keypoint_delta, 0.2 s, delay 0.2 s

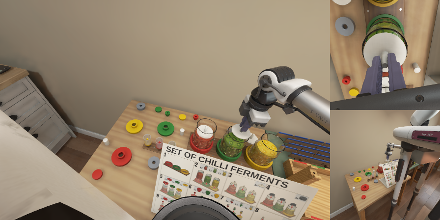R 312 457 343, 1 100 1, -13 1 -99, 11. Base. Camera 670, 0 73 69, 100 0 0

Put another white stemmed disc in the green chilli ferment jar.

R499511500498499489501499511 B500500500
